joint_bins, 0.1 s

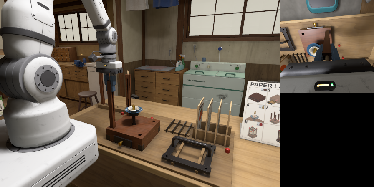R joints -7 11 135 1 34 6, 411 45 274, 0 1 -100, -2 100 1, 19. Torso joints 588. Base. Camera -166 -444 482, 83 48 -30, 50 -87 -2

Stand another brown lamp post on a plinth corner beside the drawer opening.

128 128 128 128 128 128 80 128 128 128 128
